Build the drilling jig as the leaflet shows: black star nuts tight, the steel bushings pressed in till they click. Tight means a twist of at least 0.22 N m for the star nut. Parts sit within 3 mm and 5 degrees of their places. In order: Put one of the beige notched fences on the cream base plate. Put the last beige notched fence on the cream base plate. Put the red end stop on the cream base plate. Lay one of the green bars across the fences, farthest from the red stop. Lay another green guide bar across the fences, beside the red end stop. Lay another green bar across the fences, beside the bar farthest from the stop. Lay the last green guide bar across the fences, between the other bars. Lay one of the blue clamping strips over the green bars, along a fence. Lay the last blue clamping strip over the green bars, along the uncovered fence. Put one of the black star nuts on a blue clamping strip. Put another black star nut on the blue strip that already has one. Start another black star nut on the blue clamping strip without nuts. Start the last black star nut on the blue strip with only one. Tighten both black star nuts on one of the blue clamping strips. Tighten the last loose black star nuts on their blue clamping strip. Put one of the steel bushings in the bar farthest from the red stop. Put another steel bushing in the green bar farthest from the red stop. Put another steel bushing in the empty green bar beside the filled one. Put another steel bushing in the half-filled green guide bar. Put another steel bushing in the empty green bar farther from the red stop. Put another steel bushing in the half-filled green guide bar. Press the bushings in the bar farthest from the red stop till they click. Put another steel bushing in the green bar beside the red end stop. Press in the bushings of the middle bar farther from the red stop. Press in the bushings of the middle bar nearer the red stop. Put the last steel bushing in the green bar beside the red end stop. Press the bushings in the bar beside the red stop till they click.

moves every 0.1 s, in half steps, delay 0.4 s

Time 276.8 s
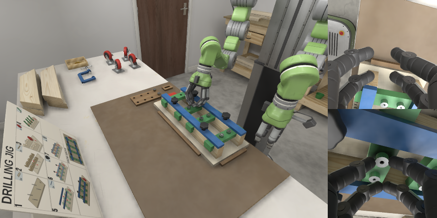C538 R534627426478594473576499435016t518484645i518516646m482507643r482493643e587604499 L584619363500600500438500422018t519516647i518483647m482483647r482517647e634575418

R501480503i500501501m500505502 L444504543500420500500t500495500i500505500m500505500r500495500e472494504
R495464509500502500500r500497501 L446508542500420500500t500495500i500505500m500505500r500495500
R475460534500508500500 L451518538499428502500i500505500m500505500r500495500
R455470559501516498500m500501500 L460528532501442503500t500495498i500507497m500507497r500493497
R437486577501520498500t500499500r500499500 L476532521501466503500t500485492i500521489m500521489r500479489
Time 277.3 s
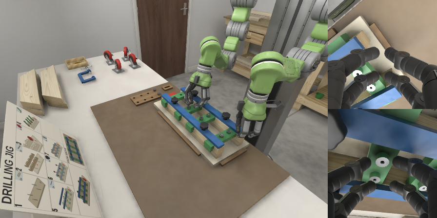C538 R534627426478594473576500435027t518479646i518521646m482519645r482481646e586604498 L569621374501600500505500400003t519508647i518490647m482490647r482510647e628574419

R430502584503522499500 L492530509499486502500t500490495i500514493m500513493r500486493
R429512586503524499500 L501518503t500496499i500506498m500505498r500494498
R430514584502524501500 Lt500486493i500521489m500520489r500480489
R429516583502524501500 L503502502t500475484i500535476m500535476r500465476
R429518583502524501500 L503494502t500469479i500542467m500542467r500459467
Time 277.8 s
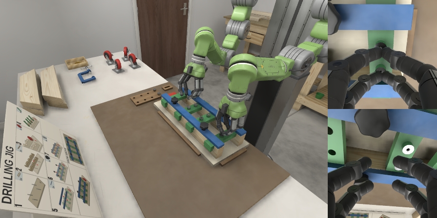C538 R523620438476594476568499427027t518479646i518522647m482521646r482479646e583602502 L559627381500600500552500414000t519504646i518494646m482495646r482505646e624574421

R429520583502524501500 L503488502t500470479i500541468m500541468
R432524585502524501500 L503486502
R435528585501522503500
R436530583501522503500
R436534583501522503500
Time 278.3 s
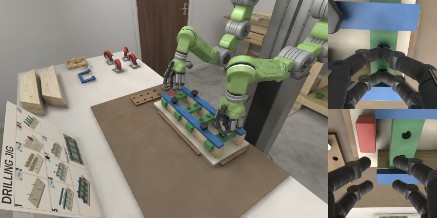C538 R504625460472594483551499414027t518478646i518521647m482521646r482479646e578603508 L558627381500600500552500415000t519503646i518494646m482496646r482505646e625574421

R437536577501522503500
R453544558501516503500
R471546536501510503500 Lt500476485i500535476m500533476r500466476
R488540516501506503500 Lt500483490i500526484m500525484r500474484
R500530504 Lt500490494i500517491m500516491r500484491
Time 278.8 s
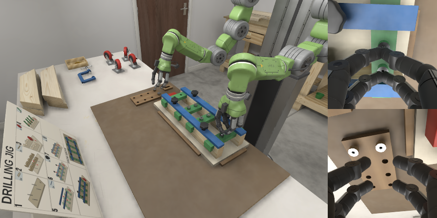C538 R487633482469594489533500406027t518478646i518521647m482521646r482479646e573604513 L559625381500600499552500415000t519503646i518494646m482496646r482505646e625573421

Lt500497497i500507496m500506496r500494496
R503504499 Lt500500499i500502499m500501499r500499499
hold
Lt500499499i500502499m500502499r500498499
hold
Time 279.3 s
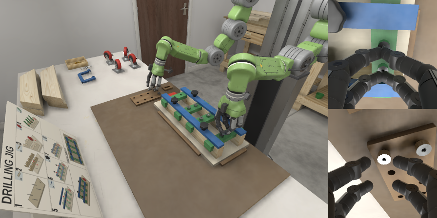C538 R481643489467594491526500404027t518478646i518521647m482521646r482479646e573605515 L559625381500600499552500415000t519504646i518494646m482495646r482505646e625573421

hold
R504498500
R505498499
hold
hold
Lt500498499
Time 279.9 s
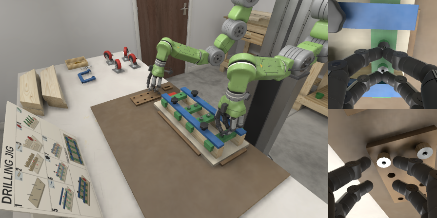C538 R481643489467594491526500404027t518478646i518521647m482521646r482479646e574605515 L559625381500600499552500415000t519507646i518493646m482493646r482507646e625573421

hold
R500498500500502500500t500505500i500494500m500495500r500505500 L500494504r500497498
R500498500500506500500t500511500i500489500m500489500r500511500 L494484513
R501498498498506499500t500504499i500493498m500494499r500506499 L482480534
Rt500514495i500479491m500479492r500521492 L469486556i500503499r500497499
Rt500524487i500465479m500468480r500532480 L457494575t500497499
Rt500531482i500460473m500463474r500537474 L451498585
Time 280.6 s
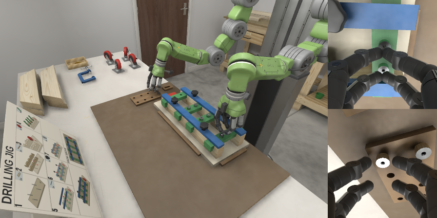C538 R481643489467594492524500403018t518483647i518517647m482517647r482483647e573605514 L558624382500600499552500415000t519507645i518493646m482493646r482507646e624573421

Ri500461474m500470479r500530479 L453500581
R502498501i500460473m500469479r500531479 L460506570
R502486501 L474516547502500501500m500503499
R503468499 L488522523
R506456494 L499524506r500496499
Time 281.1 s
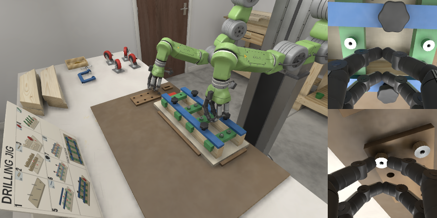C538 R481643488467594492523500403010t518487645i518513645m482505642r482495642e573605514 L547623400500600499552499415000t519506646i518493646m482494646r482507646e619570426

R514452485 L503520499
R526456464 L505516499
R544464438 Lt500487493i500519490m500519490r500481490
R554464418 L504506500t500476485i500533478m500533477r500466477
R561460411500500500500 L504496500t500470480i500540469m500540468r500460468
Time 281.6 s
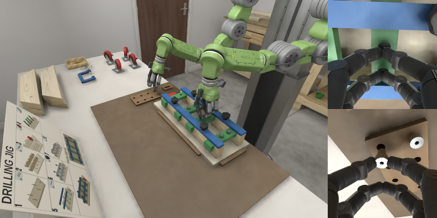C538 R482636487467594492523500403010t518487645i518513645m482505642r482495642e572604514 L543627407500600499552500415000t519506646i518493646m482494646r482506646e617572428

R562454409 L504488498m500539470r500460469
R564458410 L503484499t500472481
R563466414 Li500540470
R560476417 Lm500539470
R549492431 Lt500472481
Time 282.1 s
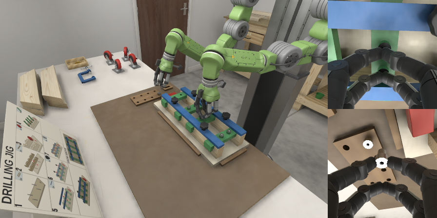C538 R495626468466594492523500403010t518487645i518513645m482505642r482495642e576603507 L543627407500600500552500415000t519503644i518494645m482495645r482505645e617571428

R530510458 Lt500471482i500541470m500540470r500460470
R516516482 Lt500474483i500537473m500536473r500464473
R506508494 L502498501t500481488i500530481m500528481r500471481
Lt500488492i500521488m500520488r500480488
Lt500495496i500512494m500510494r500489494
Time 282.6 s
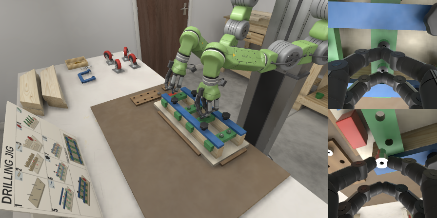C538 R508622449466594492523500403010t518487645i518513645m482505642r482495642e578601500 L543626407500600500552500415000t519503645i518494645m482495645r482505645e617571428

Lt500501499i500502499m500501499r500499499
R502500501 Li500501499m500500499r500499499
R503504502 Lt500500499r500499499
R503506502
R503508502 Lt500506501i500495501m500495501r500505501
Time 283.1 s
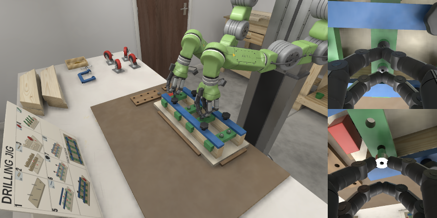C538 R509623448467594492523500403010t518487645i518513645m482505642r482495642e579601500 L543625407500600500552500415000t519506645i518494645m482494645r482506645e617571428

R502510501 Lt500503502i500498502m500497502r500503502
R502512501 Lr500502501
R502510501 Li500501501
Lt500498500i500503500m500502500r500498500
Lt500497500i500503500m500503500r500497500
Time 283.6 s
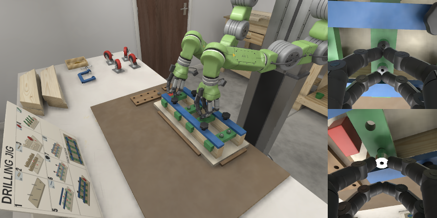C538 R509625448467594492523500403010t518487645i518513645m482505642r482495642e579602500 L543625407500600500552500415004t519510646i518491646m482490646r482509646e617571428

Lt500496500i500503500m500504500
Lt500500499i500501499m500500499r500500499
Rt500527485i500463477m500472481r500528481 Lt499488493i500520489m500518490r500482490
R502500501t500513494i500482492m500486493r500514493 Lt499477486i500535476m500533478r500467478
R502504501t500499500i500499500m500499500r500501500 Lt500471481i500540468m500539470r500461470
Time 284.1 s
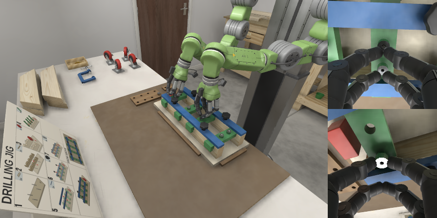C538 R509627448467594492523500403010t518487645i518513645m482505642r482495642e580603501 L543625407500600500552500415000t519507647i518493647m482492647r482507647e617571428

R502504501t500499500i500501500m500501500r500499500 Lt500478487i500532478m500531480r500470480
Rt500498500i500501500m500501500r500499500 Lt500486491i500523485m500522487r500479487
Ri500501499m500501499r500499499 Lt500493495i500514492m500512493r500488493
Rt500497500i500503500m500503500r500497500 Lt500500499i500504498m500502499r500498499
Rt500494500i500505500m500509502r500491502 Lt500501500i500501500m500499500r500501500
Rt500495501m500511503r500489503 Li500500499
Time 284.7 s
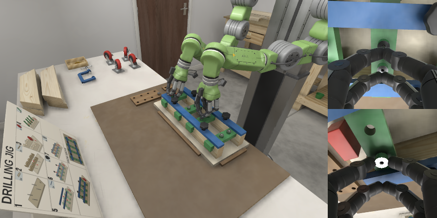C538 R509627448467594492523500403015t518484646i518515646m482507643r482493643e580603501 L543625407500600500552500415000t518505645i518496646m482495645r482504644e617571428

Rt500498501m500510503r500490503 L498490508i500501499
Ri500502501m500507502r500493502 L490480520
R501484503 L477480542t500498499i500504499m500503499r500497499
R499466506 L464490567t500486492i500520488m500520488r500480488
R481464531 L457498579i500521488m500521488
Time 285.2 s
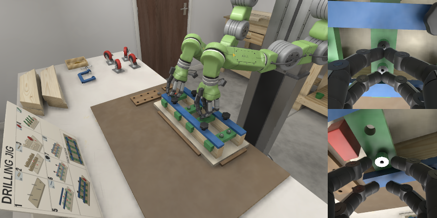C538 R509627448467594492523500403025t518478646i518520646m482516645r482484645e580603501 L543625407500600500552500415000t518509645i518495646m482493645r482507645e617570428

R458478561500498500500t500499500 L458504577t500493497i500510495m500510495r500490495
R443504582503498499500m500501500 L470514554t500501501i500500501m500499501r500501501
R437524588503498499500e488504516 L485524528t500502501i500499501r500502501e486516508
R442546584502498501500e491516534 L498526508t500501500m500499500
R449564577 L503522499
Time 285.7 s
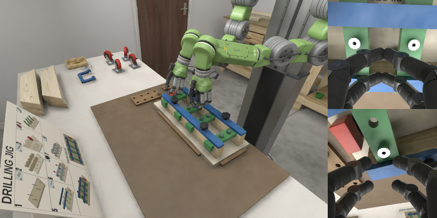C538 R506622452466594492523500403027t518479647i518521647m482521646r482479646e577601502 L535623421500600500552500415000t518507644i518496645m482494644r482505644e610567433

R461568561501498503500 L504514498t500492496i500511494m500511494r500489494
R470564545 Lt500480489i500526482m500527483r500473483
R482554526 L505504499t500474485i500534475m500534476r500466476
R492538509 L505490499t500475485i500534475m500534476r500466476
R500522500 L503484499t500474484i500535474m500535475r500465475
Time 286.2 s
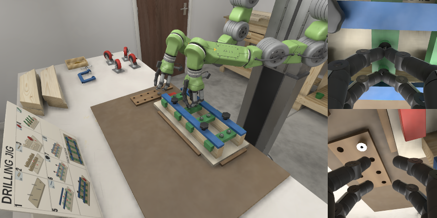C538 R491633473467594492525500403027t518478647i518521647m482522646r482479646e575605510 L531627426500600500552500415000t518509645i518495645m482493645r482507645e608570434

L503484499t500474484i500537473m500536474r500464474
Lt500473483i500538471m500537473r500463473
Lt500473483
Li500539470m500538472
Lr500463472
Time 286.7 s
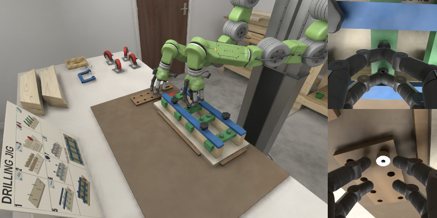C538 R487643478467594492526501403027t518478647i518521647m482522646r482479646e577606512 L531626426500600500552500415000t518506644i518496644m482495643r482504643e608569434

Lt500474483i500538471m500537473r500464473
Lt500480488i500531479m500529481r500471481
Lt500486493i500522487m500521488r500480488
Lt500493496i500513493m500511494r500489494
L504498498t500500499i500503499m500501499r500499499
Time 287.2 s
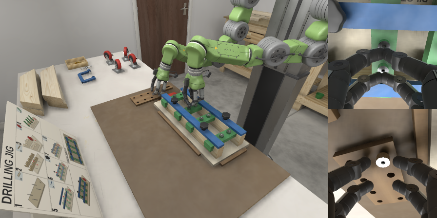C538 R487643478466594492526501403027t518478647i518521647m482522646r482479646e577606512 L531626426500600500552500415000t518505644i518496645m482495644r482504644e608569434

Lt500502500i500500501m500499500r500501500
L503498499m500499500r500501500
hold
Li500501499m500501500r500499500
Rt500503500i500496500m500498500r500502500 L505496499r500499500
R504498500498502499500t500508500i500491500m500492500r500508500 L512486491t500504500i500495500m500496501r500504501
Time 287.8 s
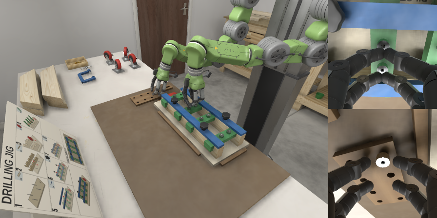C538 R487643478466594492526501403027t518478647i518521647m482522646r482479646e577606512 L532625426500600500552500415000t518509645i518495646m482493645r482507645e609569434

R504498500498506499500t500511500i500494500m500489500r500510500 L521476480t500512501i500485502m500487502r500514502
R503498499t500505500i500494499m500495500r500505500 L539474458t500517501i500479501m500481501r500519501
Rt500500499i500498499m500495500r500505500 L559476437t500513501i500483501m500485501
Rt500507497i500488496m500492497r500508497 L572480424t500506500r500508500
Rt500519491i500473487m500477488r500523488 L575482419t500501500i500497500m500497500
R503496499t500529485i500461476m500466477r500534477 L575486419t500499500m500499500
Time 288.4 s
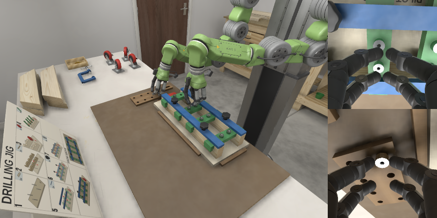C538 R487643478467594492524500403015t518486647i518516647m482514647r482486647e577606512 L534622423499600500552500414014t518517646i518487647m482486646r482514646e612568433

R502494501t500530482i500458472m500468477r500532477 L577492418m500501500
R502478501t500529483i500459473m500470479r500530479 L577496418i500501500r500499500
R504462498t500527484i500460474m500471481r500529481 L577498418
R512450491t500526485i500461475m500472481r500528481 L577500418
R526448481m500472482r500528482 L578500417t500499501i500501500m500501500
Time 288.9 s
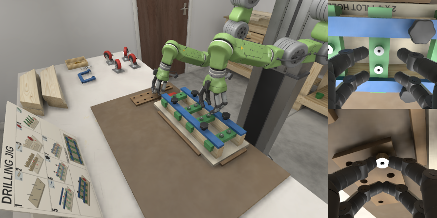C538 R488643478467594492523500403011t518487646i518514647m482505643r482495643e577606512 L552618403499600500552501415035t518526646i518474647m482474647r482525646e626569428

R549448462 L576500417
R569450444 L576498417
R583454433 L577500418
R586460431 L576498420
R584466431 L572498424
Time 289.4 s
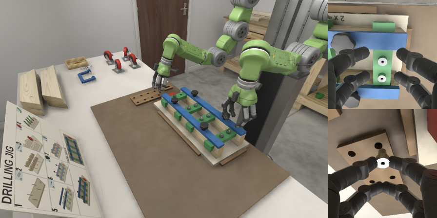C538 R491633475466594492523500403010t518488646i518514647m482505643r482495643e577605510 L571617382499600500552501415034t518525647i518476647m482475647r482525646e635573424

R577472439 L564498433
R555492456 L546500451
R532508475 L530498469
R514512492 L515498486
R504504500
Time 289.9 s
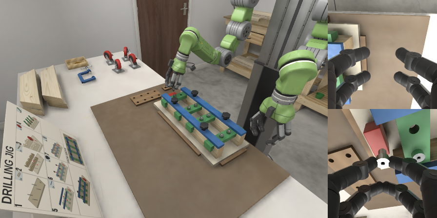C538 R511622458466594492523500403010t518488646i518514647m482505643r482495643e583603505 L590617361499600501552501415033t518524647i518476647m482476647r482525646e638573418

Le492528490
Le492528490
hold
hold
L501498503
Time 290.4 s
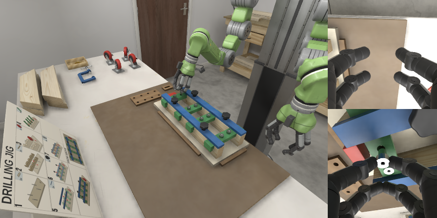C538 R517623453466594492523500403010t518488646i518514647m482505643r482495643e585604505 L596617355500600500552500415033t518524647i518476647m482476647r482525646e639574416

L500498504
Le492528490
hold
Le493528489
Le493528489
hold
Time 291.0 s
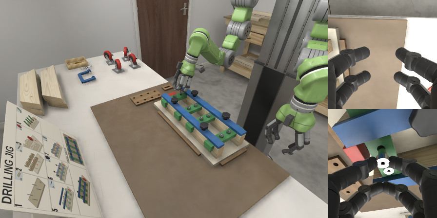C538 R517623453467594492523500403010t518488646i518514647m482505643r482495643e585604505 L596617355500600500552500415033t518524647i518476647m482476647r482525646e639574417

hold
R501502503
R501504505
R501506505
R502508504
R502512501
R502512501
R501508503t500526486m500473482r500527482
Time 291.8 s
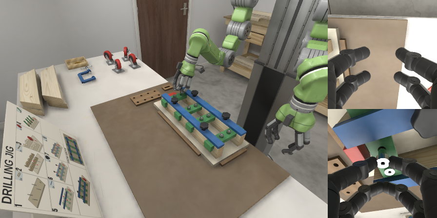C538 R517624453467594492523500403010t518488646i518514647m482505643r482495643e585604505 L596617355500600500552500415033t518524647i518476647m482476647r482525646e639574416

hold
hold
hold
hold
hold
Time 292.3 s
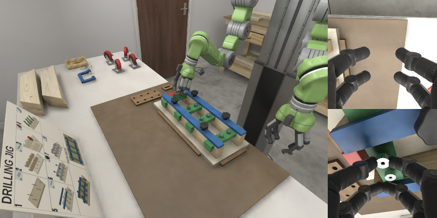C538 R517626453467594492523500403010t518488646i518514647m482505643r482495643e586605506 L596617355500600500552500415033t518524647i518476647m482476647r482525646e639574416

R501500503
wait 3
R501502503t500513494i500479490m500485492r500514492
R501506503t500500499i500499500m500499500r500501500
Rt500499500i500501500m500501500r500499500
Rt500499500i500501500m500501500r500499500
Rt500499500i500501500m500501500r500499500
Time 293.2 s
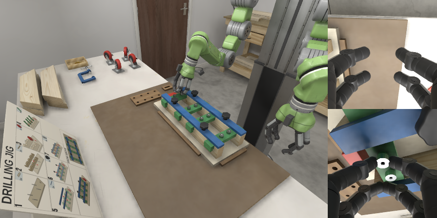C538 R517627454467594492523500403010t518488646i518514647m482505643r482495643e586605506 L596617355500600500552500415033t518524647i518476647m482476647r482525646e639574416

Rt500498500i500502500m500502500r500498500
Rt500493500i500506499m500509501r500491501
Ri500505499m500511502r500489502
Rt500496500i500503499m500510502r500489502
R502496501i500501500m500507502r500493502
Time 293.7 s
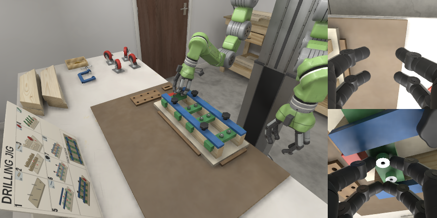C538 R517628454467594492523500403016t518485646i518517647m482508644r482493644e586606506 L596617355500600500552500415033t518524647i518476647m482476647r482525646e639574416

R502484501r500496501
R501474503502498497500
R498474499508486484500
R494482494513474471500m500501500
R492492493515466464500r500499500e449434469
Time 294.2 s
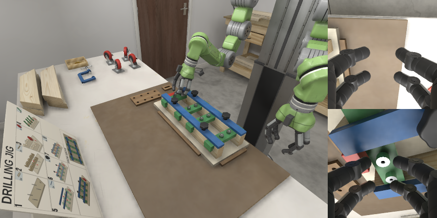C538 R517627454467594492523500403027t518479646i518522646m482520646r482480646e586605506 L596617355500600500552500415033t518524647i518476647m482476647r482525646e639574416

R492506493515466464500 L499500502
R496508495510472471500
R500510500505482480500
Le498506496
R501498503499498497500
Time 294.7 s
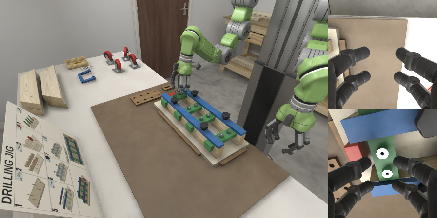C538 R517623452488599497542502409027t518479646i518522646m482521646r482479646e576593499 L596617355500600500552500415033t518524647i518476647m482476647r482525646e639572417

R501498503
hold
Rt500502500i500498500m500498500r500502500
Rt500504500i500495500m500496500r500504500
R502500501501498503500m500496500
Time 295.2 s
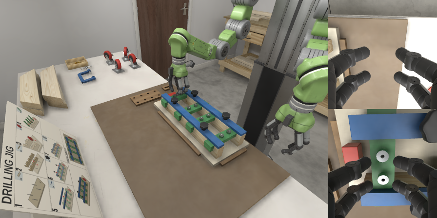C538 R516625452501600500552500414027t518479646i518522646m482521646r482479646e572589498 L596617355500600500552500415033t518524647i518476647m482476647r482525646e639574417

Rt500504500i500495500m500496500r500504500
R503500502500500500500t500504500i500495500m500496500r500504500
R502500501t500504500i500495500m500496500r500504500e500492500
R501502503t500504500i500495500m500496500r500504500
R501502503t500504500i500495500m500496500r500504500
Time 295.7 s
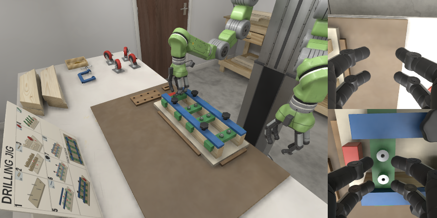C538 R516625452500600500552500415020t518482646i518518646m482518646r482482646e573590498 L595617355500600500552500415033t518524647i518476647m482476647r482525646e639574417

Rt500504500i500495500m500496500r500504500
R502500501t500504500i500495500m500495500r500504500
Rt500504500i500495500m500495500r500504500
R501502503t500504500i500495500m500495500r500504500
R501504503t500504500m500495500r500504500
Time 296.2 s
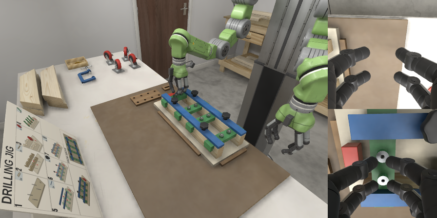C538 R517626452500600500552500415006t518489646i518511647m482512646r482487646e573589498 L596617355500600500552500415033t518524647i518476647m482476647r482525646e639573417

R501506503r500504500
R502508501t500504499i500493497m500495498r500505498
R502510501t500504498i500492497m500494497r500506497
R502514504
R502514504t500509496i500486494m500488495r500512495
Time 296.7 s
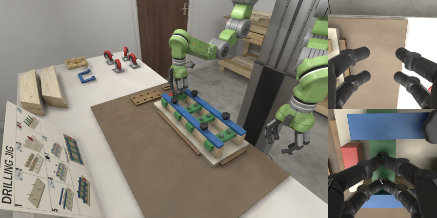C538 R516627452500600500552500415000t518493647i518507647m482506647r482492647e573590498 L596617355500600500552500415033t518524647i518476647m482476647r482525646e639573417

R501510505t500521489i500471482m500472483r500528484
R501500505t500530480i500459468m500460469r500540470
R500488504t500530479i500458466m500460467r500540468
R501484503i500458467m500460468r500540469
Rt500529480
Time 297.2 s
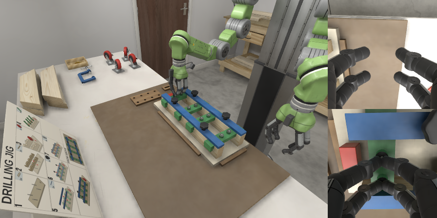C538 R517627451500600500552500415000t518494646i518505647m482505646r482494646e573590498 L596617355500600500552500415033t518524647i518476647m482476647r482525646e639573417

hold
hold
R498496520t500528481i500459468m500461469r500539470
R490492540t500518488i500470479m500472480r500528481
R482488569t500497498i500497495m500498496r500502496
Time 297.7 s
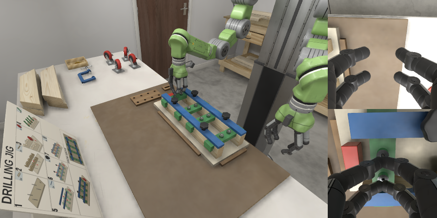C538 R516625452500600500552500415000t518496645i518505646m482504646r482495646e573589498 L595617355500600500552500415033t518524647i518476647m482476647r482525646e639573417

R478486587t500481501i500518501m500519501r500482501
R476484602t500480501i500522501m500521501r500480501
R474482606i500519502
R473482607t500494500i500509501m500509501
R473482607r500497500
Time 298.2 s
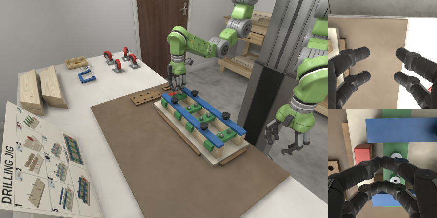C538 R514624461500600500552500415000t518492645i518505645m482505645r482494645e574588504 L595618355500600500552500415033t518524647i518476647m482476647r482525646e639573417

R475484599t500501500
R477486589r500501500
R483490567i500499500m500499500
R489492545
R495494523
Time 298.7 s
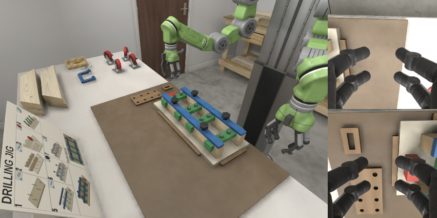C538 R507619488500600499552499415035t518475646i518525647m482525647r482475646e575584514 L596617355500600500552500415033t518524647i518476647m482476647r482525646e639573417

hold
hold
hold
hold
hold
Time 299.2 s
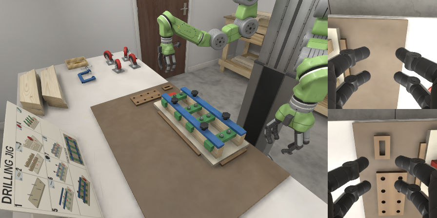C538 R503617501500600500552500415033t518475646i518524647m482524647r482476646e574582517 L595617355500600500552500415033t518524647i518476647m482476647r482525646e639573417

hold
hold
hold
hold
hold
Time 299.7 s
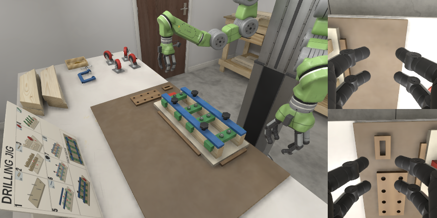C538 R503617501500600500552500415033t518475646i518524647m482524647r482476646e574582517 L595617355500600500552500415033t518524647i518476647m482476647r482525646e639573417

hold
hold
hold
hold
hold
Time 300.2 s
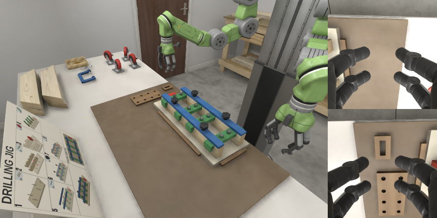C538 R503617501500600500552500415033t518475646i518524647m482524647r482476646e574582517 L595617355500600500552500415033t518524647i518476647m482476647r482525646e639573417

done
